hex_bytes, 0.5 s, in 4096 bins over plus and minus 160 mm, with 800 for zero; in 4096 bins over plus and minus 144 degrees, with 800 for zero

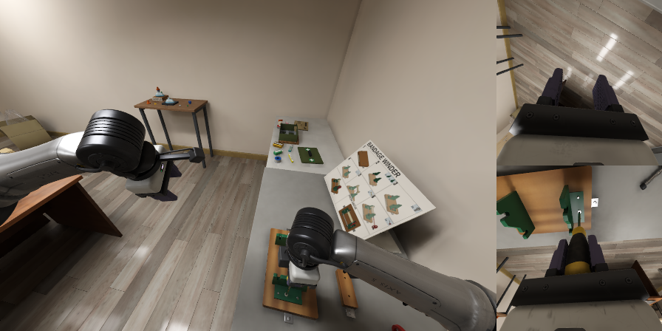R 115 459 168, 0 100 0, -10 0 -99, 30. L -192 283 296, 8 91 40, 4 40 -92, 52. Base. Head 29 37. Camera 651, 0 60 80, 100 0 0

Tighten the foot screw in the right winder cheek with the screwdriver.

80180E7C37FF801552FFF800800800800800800726800800800800800
